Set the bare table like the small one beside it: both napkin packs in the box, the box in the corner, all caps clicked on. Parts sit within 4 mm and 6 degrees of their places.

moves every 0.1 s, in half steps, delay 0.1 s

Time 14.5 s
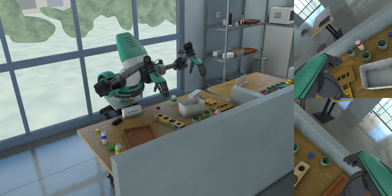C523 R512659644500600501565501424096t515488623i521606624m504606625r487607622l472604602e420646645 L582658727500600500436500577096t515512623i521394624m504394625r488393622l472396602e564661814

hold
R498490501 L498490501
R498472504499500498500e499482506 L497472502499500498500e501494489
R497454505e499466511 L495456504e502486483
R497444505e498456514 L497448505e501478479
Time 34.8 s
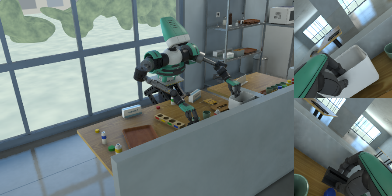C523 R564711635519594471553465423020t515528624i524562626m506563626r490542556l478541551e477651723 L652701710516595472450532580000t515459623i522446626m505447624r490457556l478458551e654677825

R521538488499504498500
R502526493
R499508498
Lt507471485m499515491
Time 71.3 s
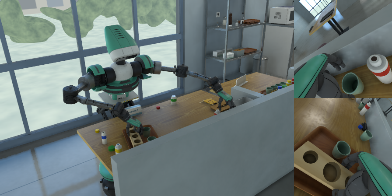C523 R466717616491600499596509527052t516512624i524579625m507579625r490543556l478541551e370650634 L625710672506600494427508568070t515496625i524410626m506411625r490459566l479461559e559662764

R503512500497498500500 L497516500
R503524500496496501500 L497532500500500497500
R501528502e508502497 L499538498
R500526500 L500534500500500500500
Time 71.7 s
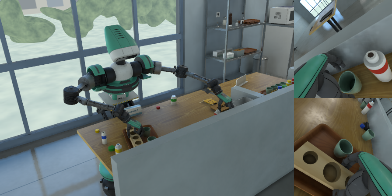C523 R466721616490599497595510529052t515512624i524579625m507579625r490543556l478541551e371651634 L625714672507600494427509568070t515496625i524410626m506411625r490459566l479461559e559663764

R499516498 L500520500
hold
hold
Rt502528495i499487498m499486497 Lt500499500i500501500m500503500
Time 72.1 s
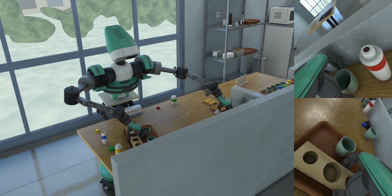C523 R466723616491600497595510529052t515512624i524579625m507579625r490543556l478541551e372652634 L625718672506600494427508568070t515496625i524410626m506411625r490459566l479461559e559665763

Rt501509499i500495499m500495499 Lt500497500i500503500m500505500
Rt500499500i500501500m500501500 Lm500505500
Rt500499500i500501500m500501500 Lt500496500i500504500m500505500
Rt500499500i500502500m500502500 Li500503500m500505500
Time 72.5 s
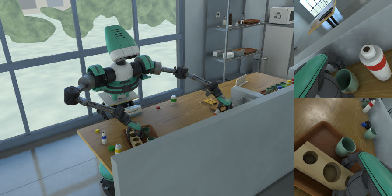C523 R466723616491600497595510529056t515510624i524581625m507581625r490543556l478541551e372652634 L625718672506600494427508568064t516493625i524413626m506416625r490459566l479461559e559665763

Rt500499500i500502500m500502500 Lt499497500i500504500m500505500
Rt500495500i500505500m500505500r500499501l500499501 Lt499497500i500504500m500505500
Ri500506500m500505500r500500503l501498503 Lt500497500i500504500m500505500
Rt500498500i500503500m500503500r500499504l501498505 Lt500496500i500505500m500505500
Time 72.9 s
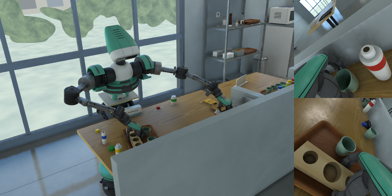C523 R466723615490599497595510529063t515507624i524585625m507584625r490542557l478541552e372652634 L625718672506600494427508568055t515490625i524418626m506422625r490459566l479461559e559665763

Rt500501500r500498507l501499503 Lt500496500i500505500m500505500
Rt500502500l500500502 L498500501t500496500i500506500m501500500
Rr500499505l500500502 Lt500501500i500506500m500499500
Rr500500502 Li500506500
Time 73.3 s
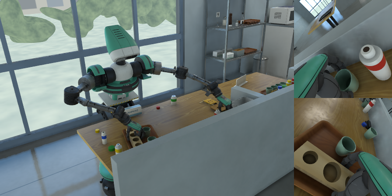C523 R466723615490599497595510529065t515507624i524586625m507586625r490540564l478539556e372652634 L624718672506600494427508568049t515488625i524424626m506424626r490459566l479461559e559665763

Rr500500502 Lt500497499i499502499m500502499
Rl501500502 Lt501489499i499503499m500505499r500500498l500500499
Lt501483498i499505499m500507499r500500497l500500497
R500496500 L500494500t501484498i499507499m500507499
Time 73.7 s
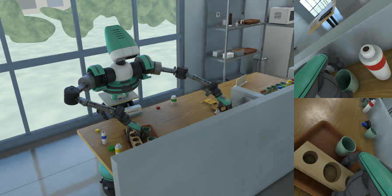C523 R466723615490599497595510529065t515507624i524586625m507586625r490540566l479539558e372652634 L624718672506600494427508568047t515487624i524426625m506425625r490459565l479461559e559665763

R500474500l500500501 L500472500t501484498i499508499m500508498r500500497l501500497
R498450497500502500500t500503500i500497500m500497500 L500444500i499509499r500500497
R488436479500510497500t500505500i500494500m500495500 L494416499500502500500l501499498
R480436458501520494500t500505500m500495500 L485402497500504500500r500500497l500500498
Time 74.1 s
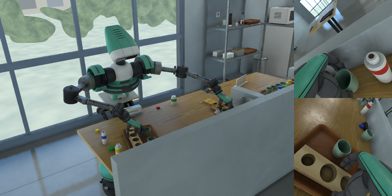C523 R466716614491600497596510527062t515508624i524585625m507585625r490540566l479539559e371650634 L625710672506600494427508568045t515486624i524426626m506425625r490460562l479461555e559664764

R473448440499528493500t500504500i499498500m500498500 L473398488500510500500
R469464428499532493500t500513499i499494500m499494499r500500498l500500499e477486510 L461404482500514500500r500499497l500500498e504470502
R468470421499534493500t500502500i500498500m500498500r500500499l501500500 L446416476500520500500e502472503
R468470421498536491500t500498500i500501500m500500501r500500501 L432428472500524500500
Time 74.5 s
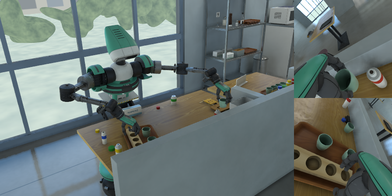C523 R460706600496600498600505506046t515518624i523579625m506579625r490540565l478539559e365647636 L618689669506600494433509574045t515486624i524426626m506425625r490459559l479460553e560658765

R468470423498536491500i500503500m500502500r500500501l500500501 L419446467500528503500t500484498r500499498l500499499
R468470423499534493500 L410462463500532503500
R467470422499534493500 L407480459500534500500
R468470423498534491500 L406490457500534500500i500508498r499499499l500499499
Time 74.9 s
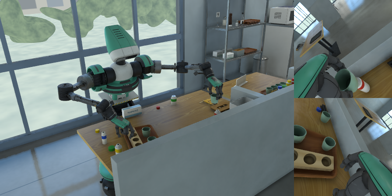C523 R453700583501600499598499479053t515513624i523581625m506580625r490540566l478539560e362646637 L600679662505600493451509587045t515486624i524426626m506425625r490458557l478459552e560655764

R470474429497532492500 L405496460500534500500
R474478437498530494500 L405498460498536501500e499502483
R481496456499520496500 L402500459500536503500e499500476
R489514476499510498500 L404498458501534502500
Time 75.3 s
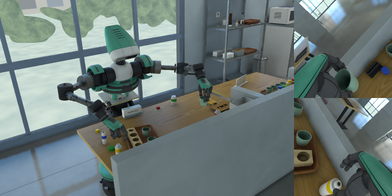C523 R447695568506600497590493457053t515513624i523581625m506580625r490540566l478539560e362646637 L579678653503600491475509597045t514486624i525427625m507425625r490457556l478458551e560656761

R495516491 L404500458500534500500
R499506498500502500500 L405500460498534501500
L404500461498534501500
L404498461500534500500
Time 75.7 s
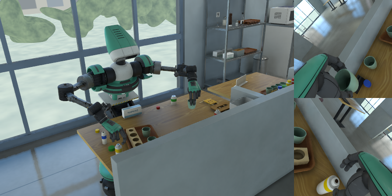C523 R446697566506600497589493454053t515513624i523581625m506580625r490540566l478539560e363646637 L558678644500600491501509600045t514486624i525427625m507425625r490457556l478458551e559658753

L404498458500534500500t502484498m499508498e488500449
L404498458500534500500
R500500500 L402498459498534501500
L405498460498534501500
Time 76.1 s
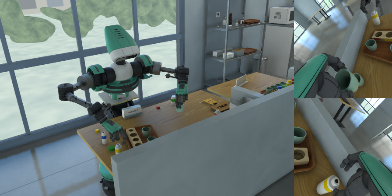C523 R446697566506600497589493454053t515513624i523581625m506580625r490540566l478539560e363646637 L536678635498600492527508596045t515486624i525427625m506426625r490457556l478458551e557658742

L405498460500534500500
L404500458500534500500
L402504459500534500500e464498437
L405512460498534501500e459498438
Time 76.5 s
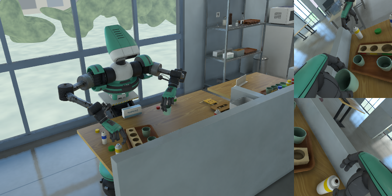C523 R447697566506600497589493454053t515513624i523581625m506580625r490540566l478539560e363646637 L515679625496600493551508586045t515486624i525427625m506426625r490457556l478458551e550660728

L409524462498532501500e455506439
L415540465500530500500e453514446
L428562470500526500500e457524458
L443576476498522501500
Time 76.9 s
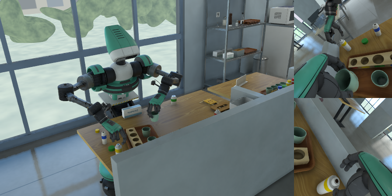C523 R446697566506600497589493454053t515513624i523581625m506580625r490540566l478539560e363647637 L496686617494600494570508571045t515486624i525427625m506426625r490457556l478458551e540661714

L461590485498514501500
L475592491500508500500
L486580495500504500500
L494558499
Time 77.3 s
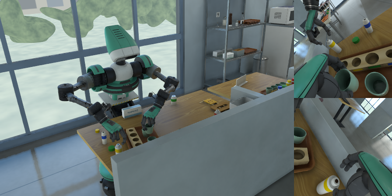C523 R446697566506600497589493454053t515513624i523581625m506580625r490540566l478539560e363647637 L488705614493600495576508564045t515486624i525427625m506426625r490457556l478458551e533669710

L498530501
hold
hold
hold
R498522501499500498500e497498502 L502512499498502497500
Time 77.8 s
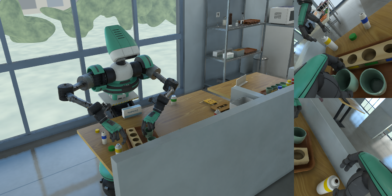C523 R446697566506600497589493454053t515513624i523581625m506580625r490540566l478539560e363647637 L487711614493600495577509564045t515486624i525427625m506426625r490457556l478458551e532673710

R500544503 L502526499496502495500
R498550501 L500532500498502497500
R500544500498500501500 L498530501
R500524500 L500518500
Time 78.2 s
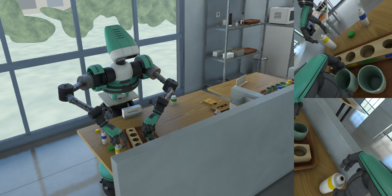C523 R446705567507600496589492455053t515513624i523581625m506580625r490540566l478539560e363648637 L488715614495600493577508563045t515486624i525427625m506426625r490457556l478458551e531674711

hold
hold
Rt500504500i500497500m500498500 L498502501t500488498i499505499m500506498
Rt500506500i500495500m500496500 Lt500496500i500502500m500502500
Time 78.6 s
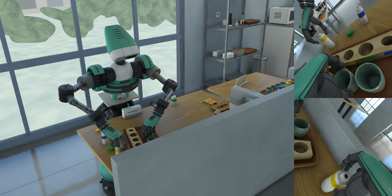C523 R446708567506600495589492455053t515513624i523581625m506580625r490540566l478539560e363649637 L488718614495600493578508563045t515486624i525427625m506426625r490457556l478458551e531675711

Rm500496500 Lt500501500i500499500m500499500
Rt500504500i500495500m500496500 Lt500501500m500498500
Rt500504500i500495500m500496500 Lt500501500i500498500m500498500
Ri500495500m500496500 Lt500502500i500497500m500498500
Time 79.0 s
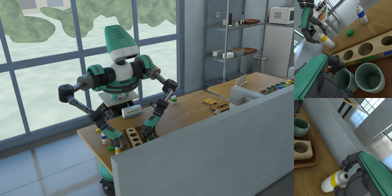C523 R446708567506600496589492454043t515518624i523576625m506576625r490540566l478539560e363649637 L487718614495600493578508563048t515488624i525426625m506424625r490457556l478458551e531675711

Rt500498500i500496500m500496500 Lt500505500i500493500m500493500r500501501l500501501
Ri500495500m500496500 Lt500506500i500490500m500491500r501503503
Rm500496500 Lt500503500i499492500r500502506l501502505
R500500500i500495500m500496500 Lr500501506l501501504
